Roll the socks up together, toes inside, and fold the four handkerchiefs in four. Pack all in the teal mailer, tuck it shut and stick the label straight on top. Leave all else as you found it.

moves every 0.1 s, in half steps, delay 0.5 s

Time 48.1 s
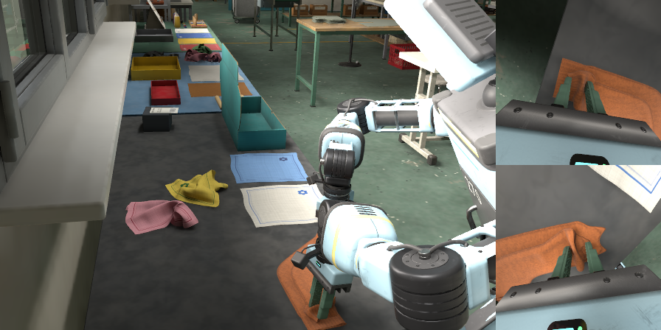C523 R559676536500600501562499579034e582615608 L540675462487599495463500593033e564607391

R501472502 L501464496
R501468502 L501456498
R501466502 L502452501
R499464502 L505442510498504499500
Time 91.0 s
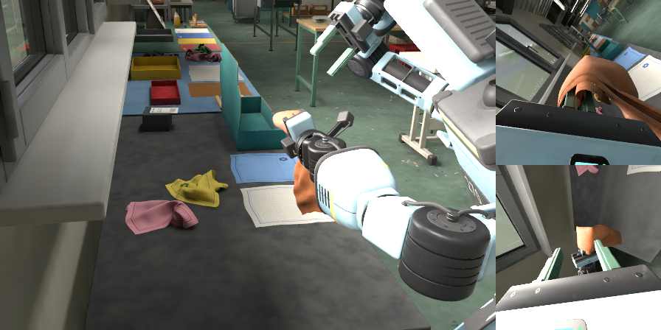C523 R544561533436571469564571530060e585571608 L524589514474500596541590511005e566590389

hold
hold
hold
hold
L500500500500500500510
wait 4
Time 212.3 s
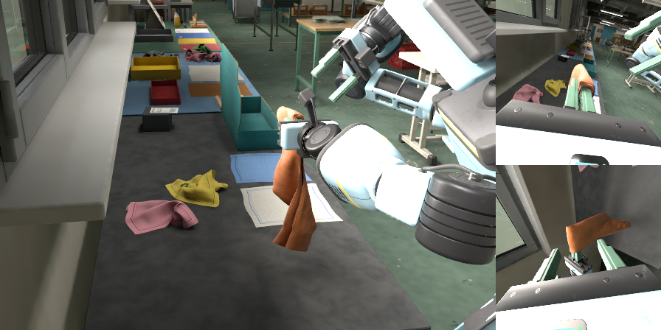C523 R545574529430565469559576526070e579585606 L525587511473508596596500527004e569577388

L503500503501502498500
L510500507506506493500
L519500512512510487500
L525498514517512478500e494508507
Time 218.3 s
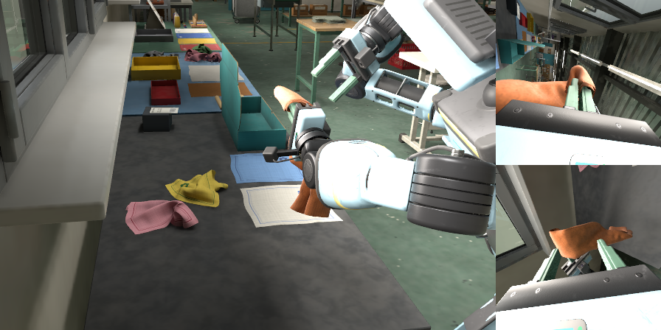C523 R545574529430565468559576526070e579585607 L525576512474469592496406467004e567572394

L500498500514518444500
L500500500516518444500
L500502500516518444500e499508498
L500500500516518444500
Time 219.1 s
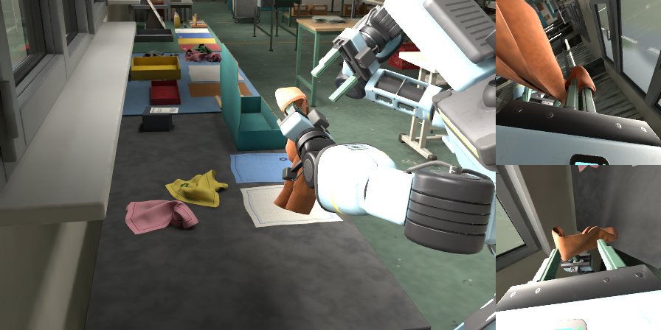C523 R545574529430565468559576526070e579585606 L525577513475469592424447461004e566577392

L500500500516518446500
L500498500516518446500
L500504500514518444500
L500500500514520444500
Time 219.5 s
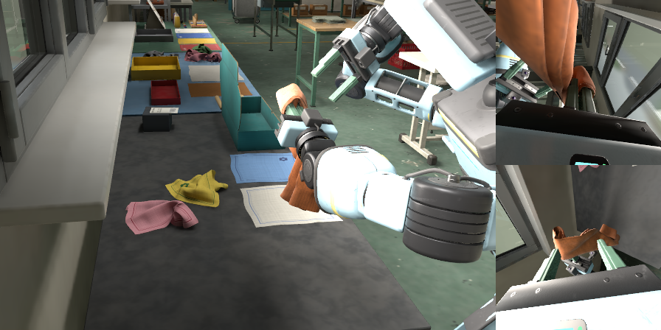C523 R545574529430565469559576526070e579585607 L525576513475469592405488470004e566579392

L500500500514520444500e499508498
L500500500513516448500
L502498501510510467500
hold
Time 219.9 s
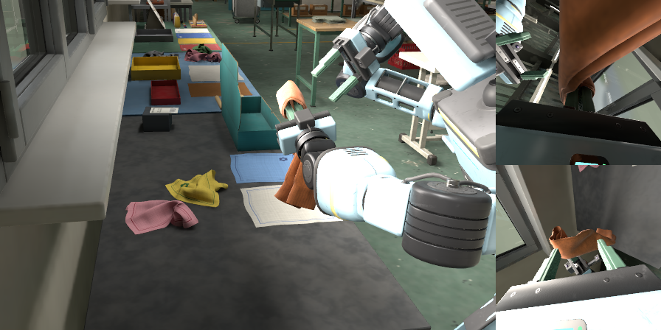C523 R545574529430565468559576526070e580585607 L525577513475469592406530484004e566581391

hold
hold
hold
hold
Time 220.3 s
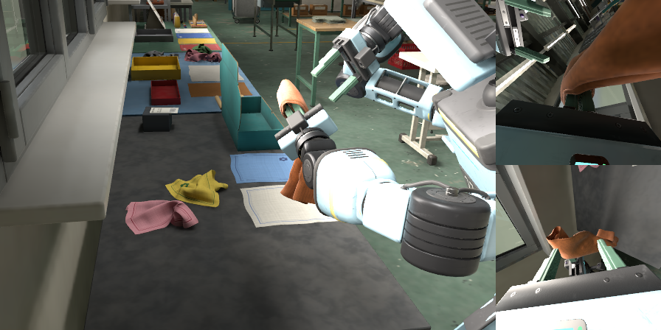C523 R545574529430565468559576526070e580585607 L525577513475469592424565500004e565583391

hold
hold
hold
hold
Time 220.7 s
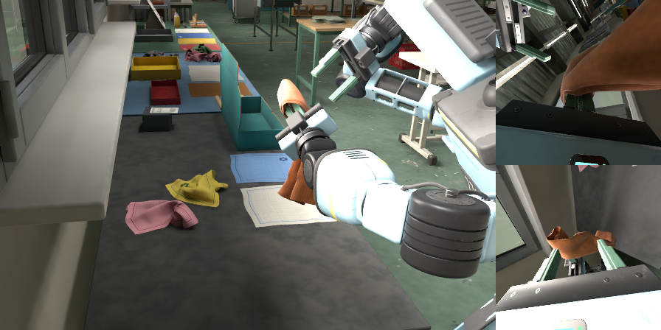C523 R545574529430565468559576526070e580585607 L525576513475469592425566502004e565584391

hold
hold
hold
hold
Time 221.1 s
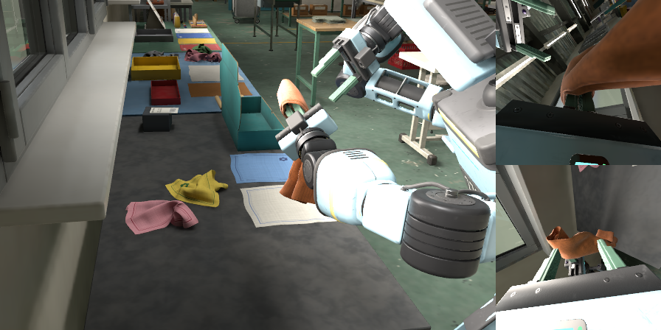C523 R545574529430565468559576526070e580585607 L525576513475469592425566502004e565584391

hold
hold
hold
hold
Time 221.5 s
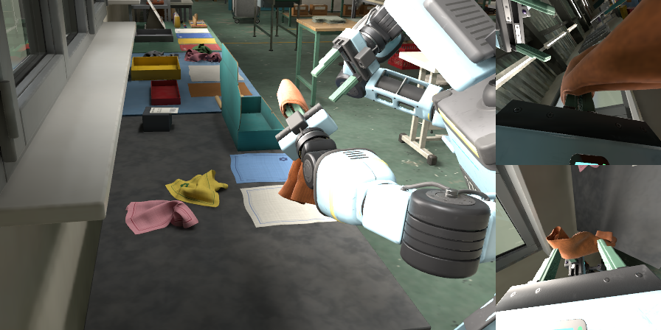C523 R545574529430565468559576526070e580585607 L525576513475469592425566502004e565584391

hold
hold
hold
hold
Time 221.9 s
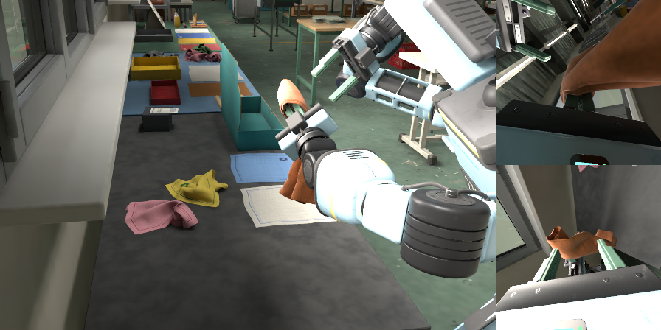C523 R545574529430565468559576526070e580585607 L525576513475469592425566502004e565584391

hold
hold
hold
hold
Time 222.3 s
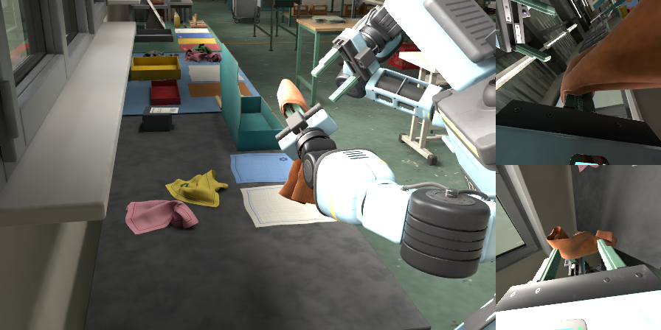C523 R545574529430565468559576526070e580585607 L525576513475469592425566502004e565584391

hold
L498504499500504485500
L499508498500508471500
L499508498502510465500e504494495
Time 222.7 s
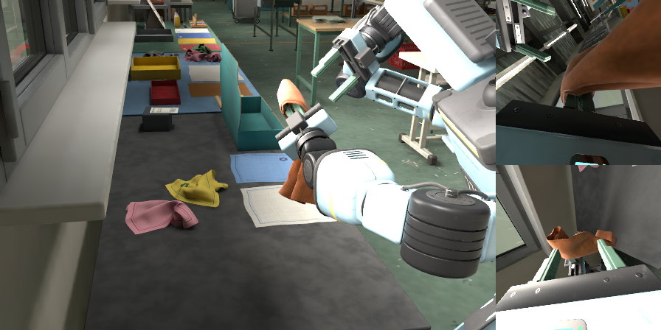C523 R545574529430565468559576526070e580585607 L525576513475469592425566502004e565584391

L499508498502508465510
L498508499501508467500
L498508499501508467500
L498508499501506467500
L499506498502506465500e503496497
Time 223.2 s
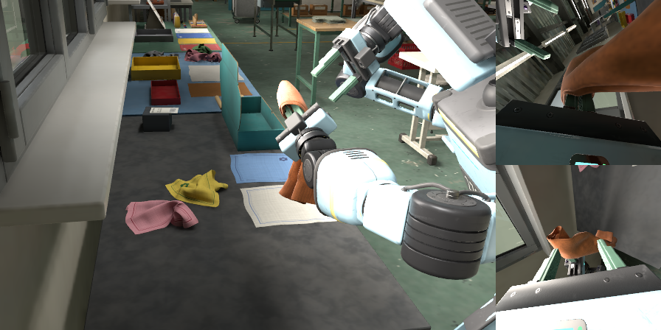C523 R545574529430565468559576526070e580585607 L525578512474472593435575505004e566584390

L499508498502506465500
L498508499501506467500
L498508499501506467500
L499508498502504465500
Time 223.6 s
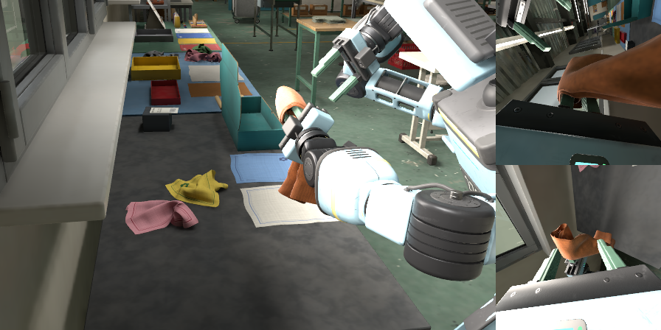C523 R545574529430565468559576526070e580585607 L524579512474478594456589509014e566584389

L499508498502504465500e504496495
L498508499501504467500
L498506499501504467500
L499508498502502465500
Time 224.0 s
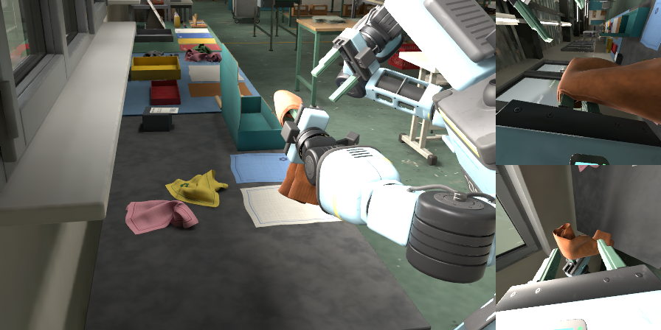C523 R545574529430565468559576526070e580585607 L524581512473482595478597512014e567584388

L499508498504502466500
R500500500 L501508498504502466500
L498508499502502465500
L498506499502502465500
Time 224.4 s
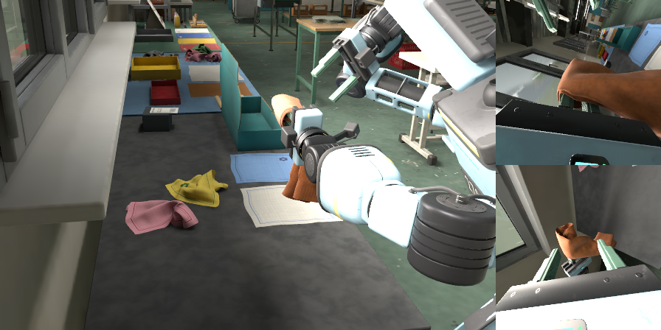C523 R545574529430565468559576526070e580585607 L524583512472489595507599513014e567585388

L498508499502500465500
L499508498501500467500
L501506498501500467500
L499508498502498465500
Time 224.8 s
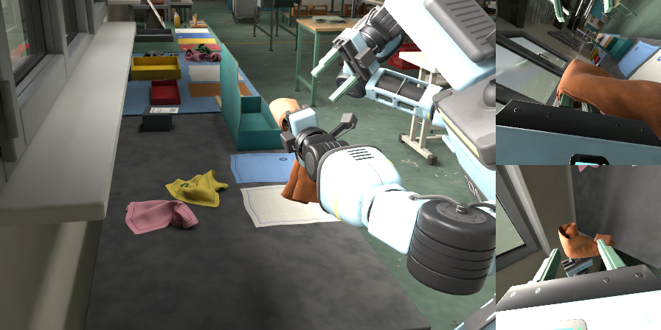C523 R545574529430565468559576526070e580585607 L523584511472494596530594515014e567587387

L499506498504498466500
L498508499504498466500
L497510497502498465500
L499508498502496465500
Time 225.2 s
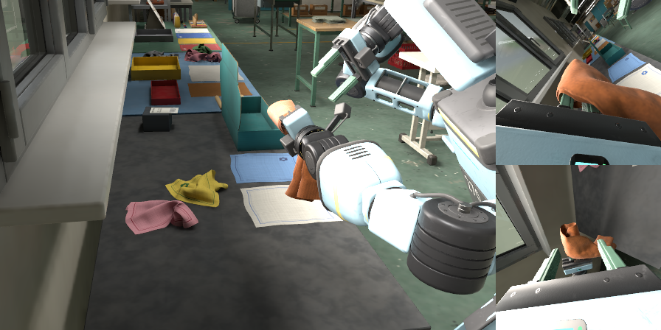C523 R545574529430565468559576526070e580585607 L523586511472500596556581516014e567586387

L499508498502496465500
L500506500501496467500
L498508499503496468500
L499504498503496468500
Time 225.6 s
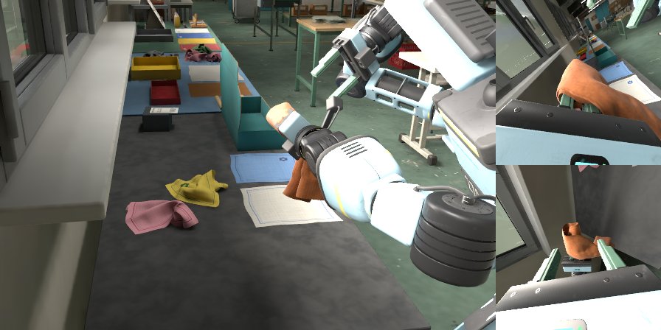C523 R545574529430565468559576526070e580585607 L523588510471506596575564519014e568582387

L499506498506496466500
L500500500510494467500
L500500500510494467500
L500500500509496469500
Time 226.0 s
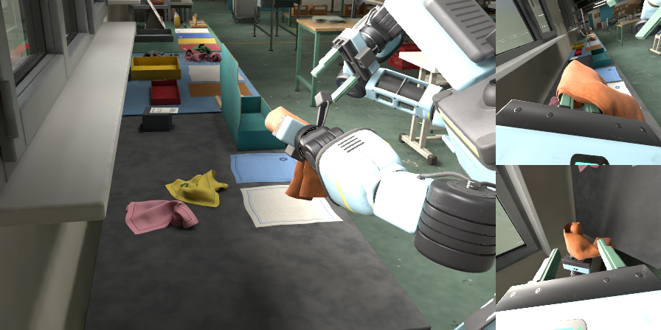C523 R545574529430565468559576526070e580585607 L522589510471511595587545522014e569578387

L500500500509496469500
L500500500509496469500
L500500500506498481500
hold
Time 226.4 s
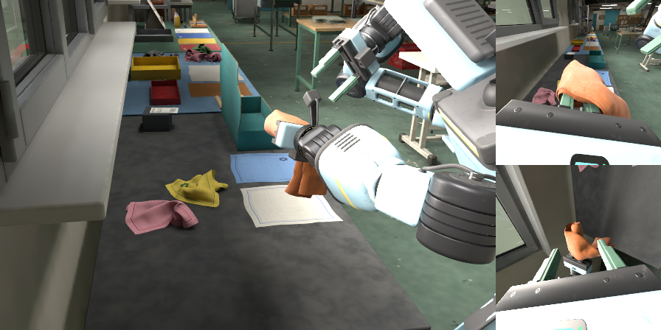C523 R545574529430565468559576526070e580585607 L522590510470514594595517527014e569575388

hold
hold
hold
hold
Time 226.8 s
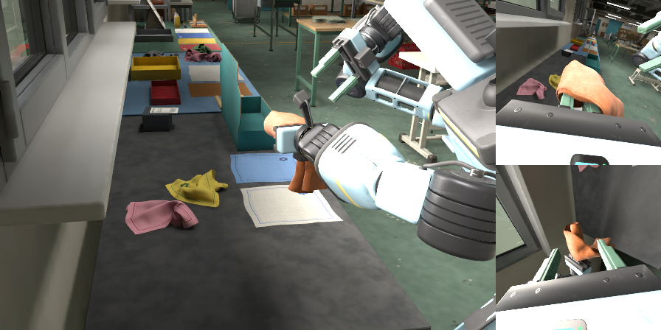C523 R545574529430565468559576526070e580585607 L522590510471514595595494530014e569576388

hold
hold
hold
hold
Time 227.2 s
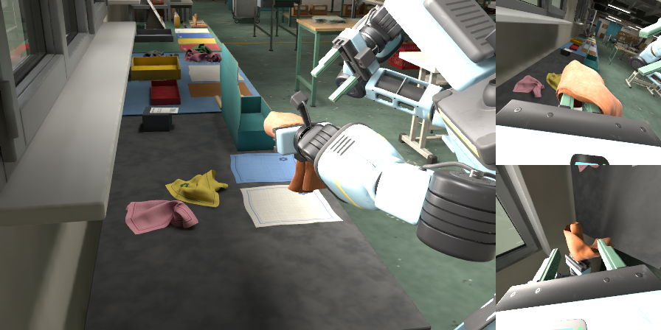C523 R545574529430565468559576526070e580585607 L522590510471514595595493530014e569576388

hold
hold
hold
hold
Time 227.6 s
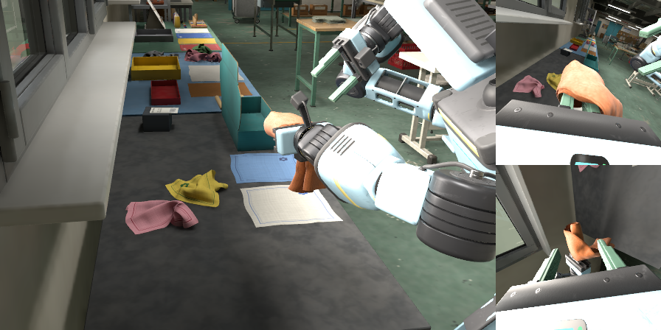C523 R545574529430565468559576526070e580585607 L522590510471514595595493530014e569576388

hold
L497518497491500504500
L495536494481500509500
L495540494476502510500
L495540494474502509500
L493540494475502507500e502474515
L493540494477504508500e499480516
L493542494477504508500e498478520
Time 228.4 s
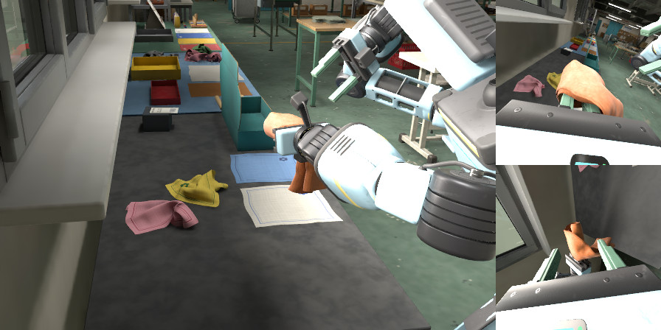C523 R545574529430565468559576526070e580585607 L522593509471518594595496530014e570573389

L493538494476504510500
L496542493475504507500
L494540492477504508500
L496540493477506508500
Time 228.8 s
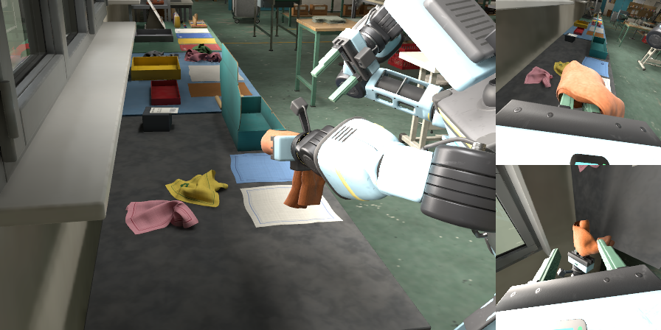C523 R545574529430565468559576526070e580585607 L521600508470531590596507529014e570568391

L494540492476506505500
L493540494476506505500
L495536494479506506500
L497522495486504504500
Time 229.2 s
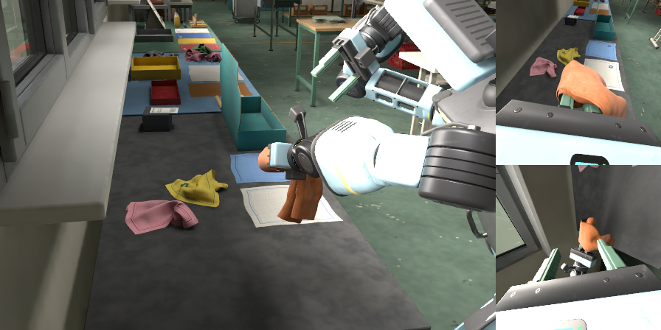C523 R545574529430565468559576526070e580585607 L519611507471546584596519523014e570562396

hold
hold
hold
hold
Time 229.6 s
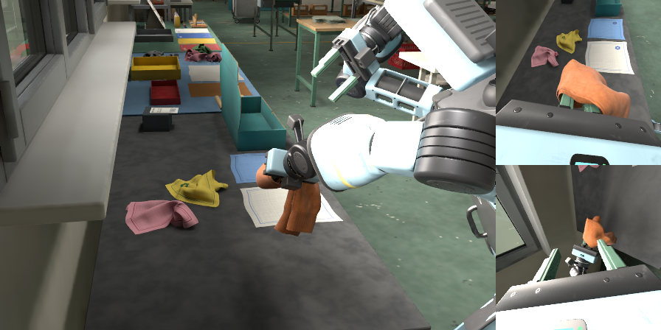C523 R545574529430565469559576526070e580585607 L518619505472559576595527514014e569559402

hold
hold
hold
hold
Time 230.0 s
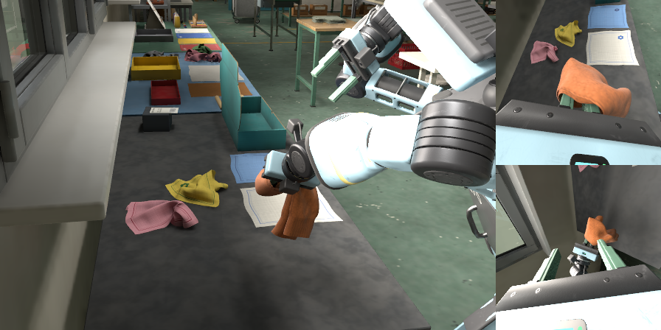C523 R545574529430565468559576526070e580585607 L518621505472562574595529512014e569558403

hold
hold
hold
hold
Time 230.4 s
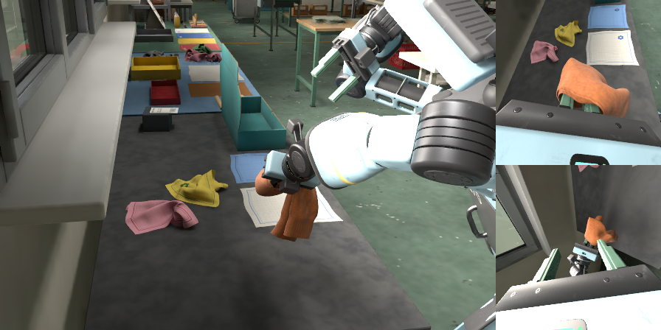C523 R545574529430565468559576526070e580585607 L518621505472562574595528512014e569558403

hold
L500500500496514515500
L500500500489526530500
L500500500487530536500
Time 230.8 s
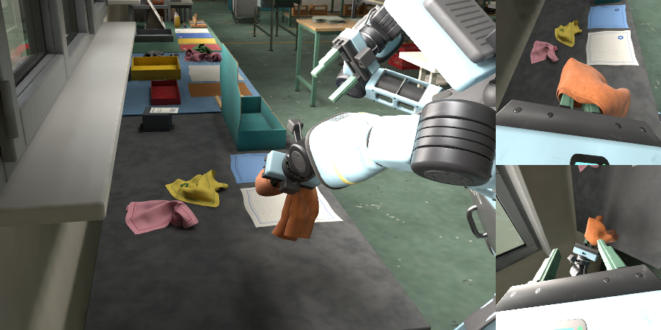C523 R545574529430565468559576526070e580585607 L518621505472562574595528512014e569558403

L500500500487530536500
L500500500486530535500
L500500500486530535500
L500500500487530536500
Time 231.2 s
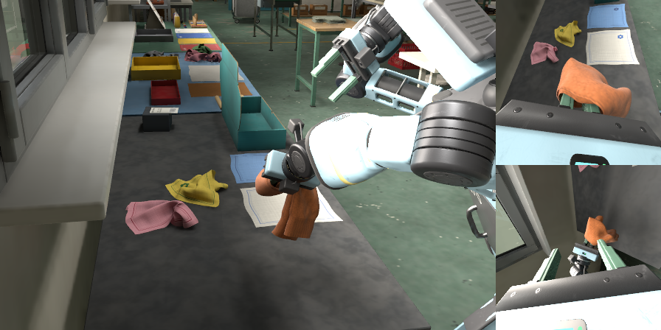C523 R545574529430565468559576526070e580585607 L518621505473561574593536505014e568560402

L500500500487530536500
L500500500487530536500
L500500500487530536500
L500500500487530536500
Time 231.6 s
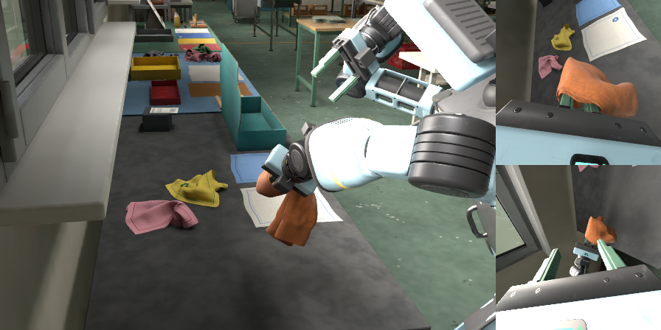C523 R545574529430565468559576526070e580585607 L518621505473562574581556483014e568562401

L500500500487530536500
L500500500487530536500
L500500500486530535500
L502500501487530536500
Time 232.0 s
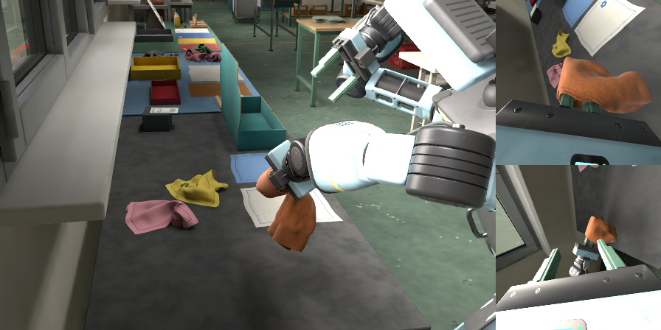C523 R545574529430565468559576526070e580585607 L518621505473562574557572460014e567566399

L500500500488528534500
L500500500492516521500
hold
hold
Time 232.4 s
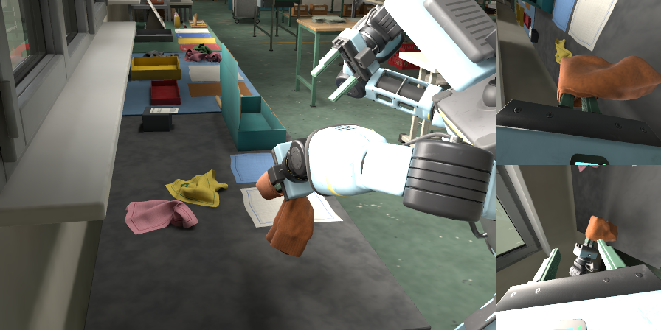C523 R545574529430565468559576526070e580585607 L518621505473562574520579442014e566570397

hold
hold
hold
hold
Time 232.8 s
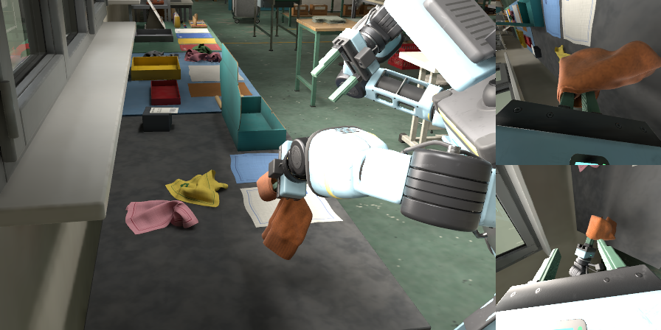C523 R545574529430565468559576526070e580585607 L518621505472562574495576435014e566571397

hold
hold
hold
hold
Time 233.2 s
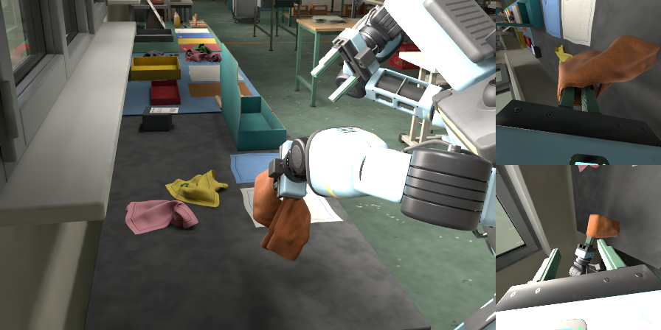C523 R545574529430565468559576526070e580585607 L518621505472562574495576435014e566571397

L500500500500502500500
hold
hold
hold
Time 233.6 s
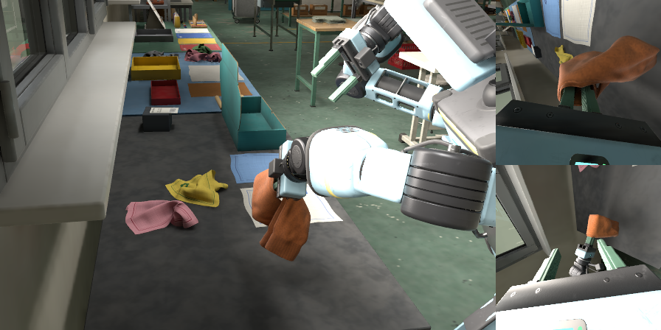C523 R545574529430565468559576526070e580585607 L518621505472562574495576435014e566571397

hold
hold
hold
hold
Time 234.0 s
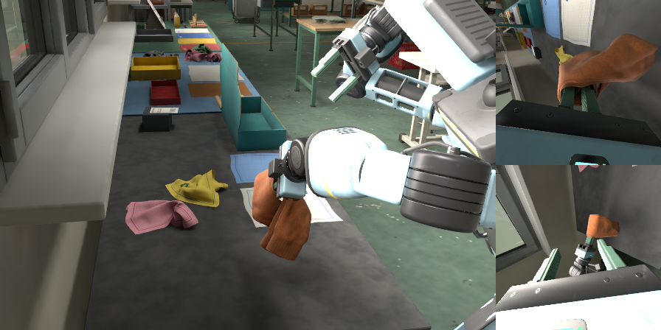C523 R545574529430565468559576526070e580585607 L518621505473562574495576435014e566572396

hold
L500502500505490489500
L498504499509480478500
L499506498510476474500
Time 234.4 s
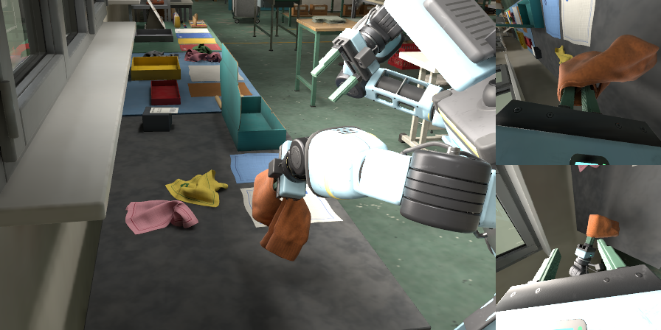C523 R545574529430565468559576526070e580585607 L518621505473562574495576435014e566572396

L499506498510476474500
L501506498512478474500
L501506498512478474500
L499506498510478472500
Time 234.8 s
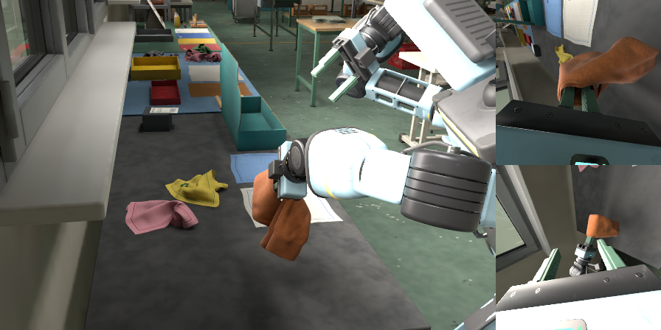C523 R545574529430565468559576526070e580585607 L518622505473561574502577437014e566572396

L498506499510478472500
L499506498510478474500
L501504498512478474500
L501506498512478474500
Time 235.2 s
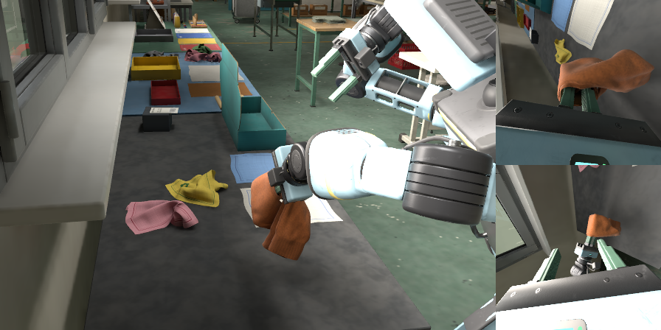C523 R545574529430565468559576526070e580585607 L518623504472561574528579446014e566570397

L499506498510478474500
L499506498510478474500
L499506498510478474500
L499506498510478474500
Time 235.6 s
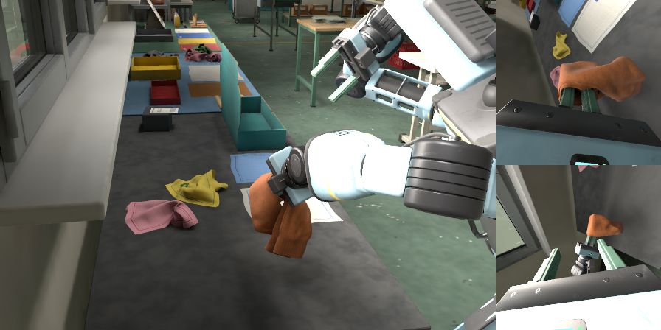C523 R545574529430565468559576526070e580585607 L517624504472560575555574461014e566568398

L498504499512478474500
L501506498512478472500
L501506498512478472500
L499506498510478474500
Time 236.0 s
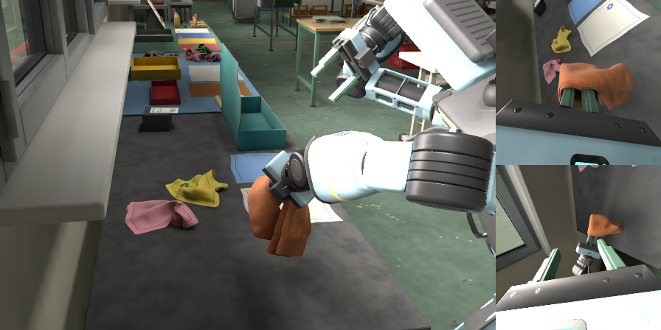C523 R545574529430565468559576526070e580585607 L517626503472560575572565475014e567567398

L498506499510478474500
L498504499510478474500
L499506498512478474500
L501504498512478474500
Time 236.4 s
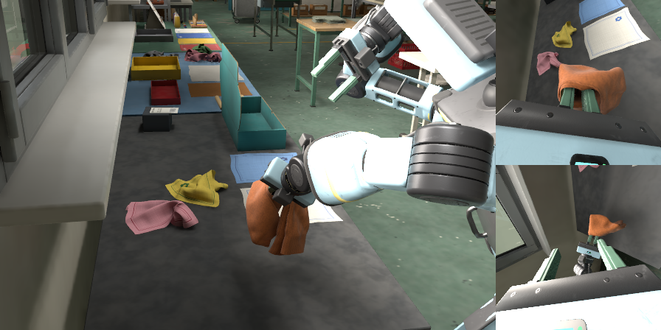C523 R545574529430565468559576526070e580585607 L517627503471559575588547496014e567564400

L501506498510478472500
L501504498512478472500
L499506498512478474500
L499506498510480474500
